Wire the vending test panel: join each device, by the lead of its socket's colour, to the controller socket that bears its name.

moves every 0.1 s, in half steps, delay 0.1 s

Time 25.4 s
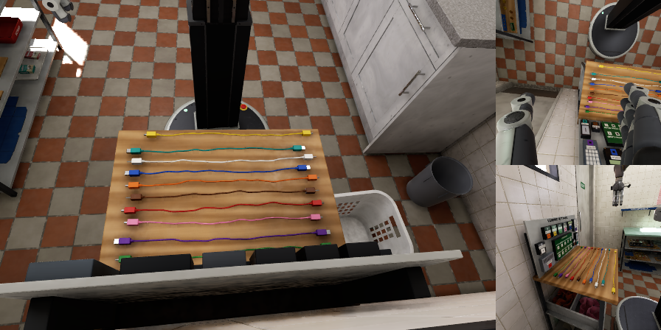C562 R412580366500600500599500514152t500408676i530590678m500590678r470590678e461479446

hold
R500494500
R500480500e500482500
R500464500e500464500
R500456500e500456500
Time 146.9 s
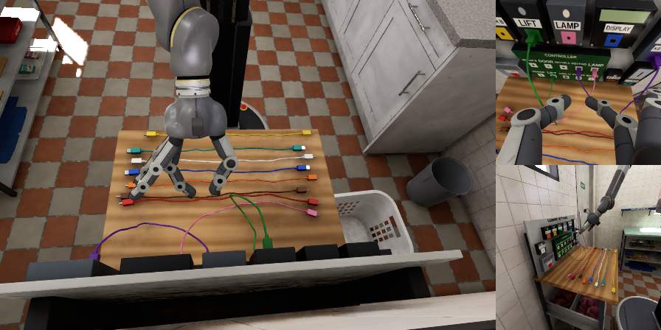C562 R496631311512573432401503486025t500475676i530620661m500523678r470624658e450498396

R560486571500466500500
R565496566500466500500i500503497
R572510555502464500500
R577522546502464500500
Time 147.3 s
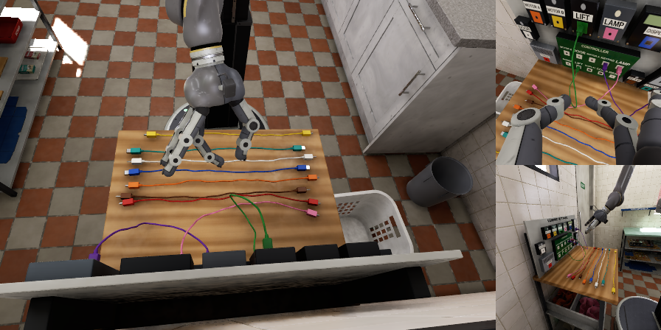C562 R509628328527573437408501462025t500475676i530624658m500523678r470624657e447494403

R577536534500466498500
R578548522500466498500
R574558508500466500500
R570564499502468500500
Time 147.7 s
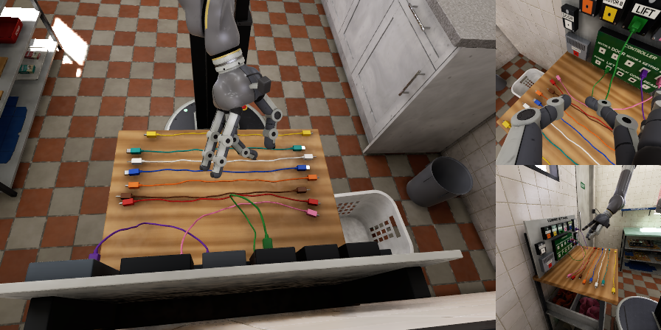C562 R526635336543573447421502439025t500475676i530625657m500523678r470624657e446503395

R565570489502470500500
R560574482500474500500
R557574476500478500500
R553574473500482502500
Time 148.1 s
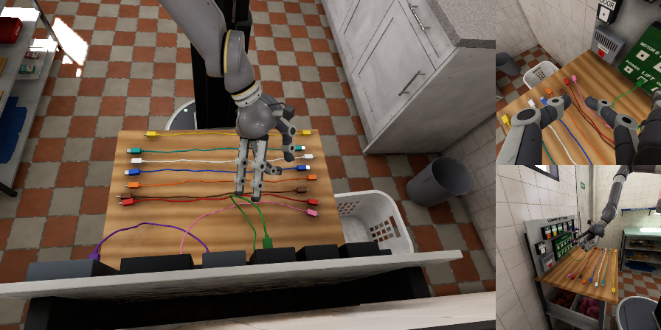C562 R542651334554573458437502422025t500475676i530625657m500523678r470624657e449521381

R548572469500490500500
R542570470500496500500
R533560473
R525546477
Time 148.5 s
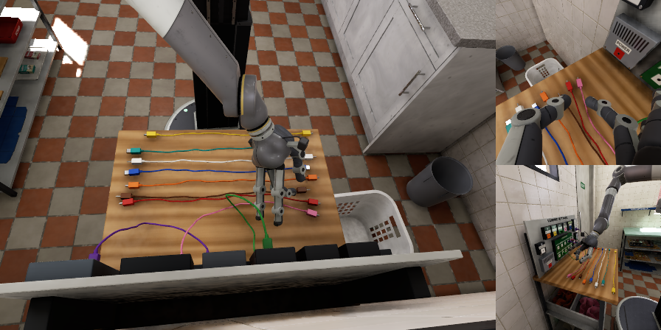C562 R553668327558573464445502416025t500475676i530625657m500523678r470624657e456538371

R516530484
R507516491
R501506496
hold
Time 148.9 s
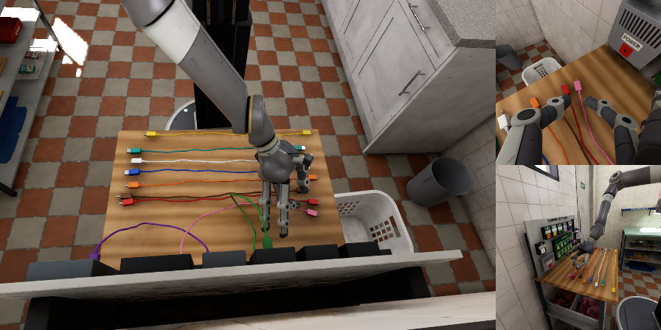C562 R557675323557573464445502416025t500475676i530625657m500523678r470624657e460546368

hold
R507504495
R517512488
R527520476
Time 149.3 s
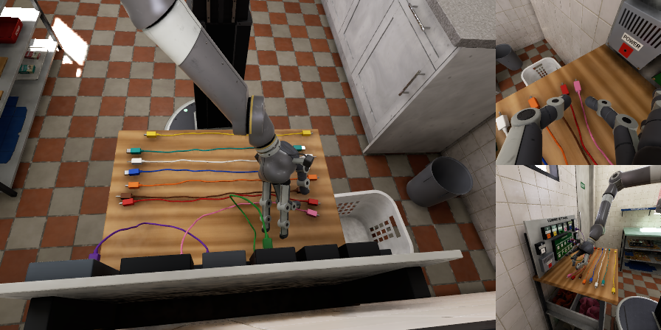C562 R558676323557573464445502417025t500475676i530625657m500523678r470624657e461546367

R532526470
R531528472498502500500
R523528479
R513524488
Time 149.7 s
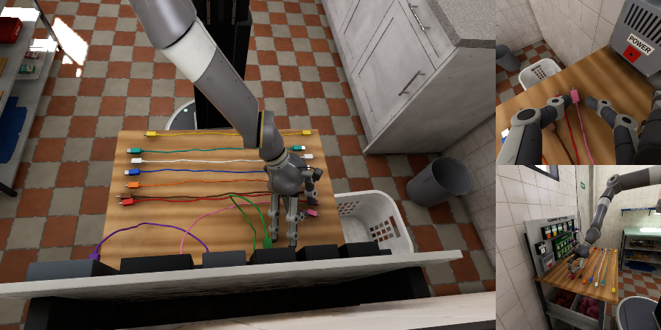C562 R564681317557573463445501417025t500475676i530625657m500523678r470624657e468552364

R503520494
R498516498
R498514498
R498516498
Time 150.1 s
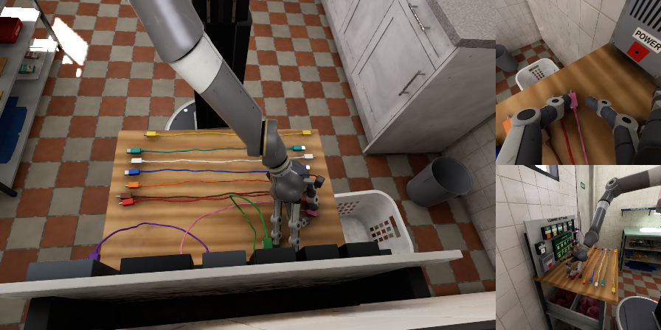C562 R566686315557573463444501417024t500475676i530625657m500523678r470624657e470557363

R497514496m500495500
R498508498
R495508495m500495500
Rm500495500
